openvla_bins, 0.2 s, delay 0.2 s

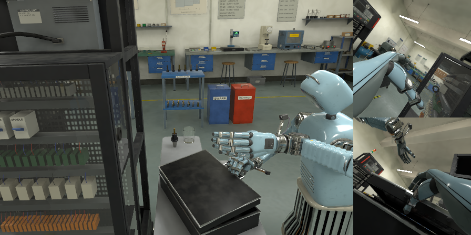R 283 275 1127, -53 73 -43, -37 -65 -66, 60, tips 16 51 128, 25 126 128, 7 127 128, -11 128 123, -28 131 107. L 166 62 807, -78 -6 63, 63 1 78, 108, tips 16 -23 126, 25 -155 127, 7 -155 127, -11 -156 122, -28 -156 103. Camera 817, -2 -93 -37

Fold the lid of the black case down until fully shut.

129 134 131 124 130 129 141 128 128 128 128 128 128 128 128 128 128 128 128 128 128 128 128 128 128 128 128 128 255 128 128 128 128 128 128 128 128 128 128 128 128 128 128 128
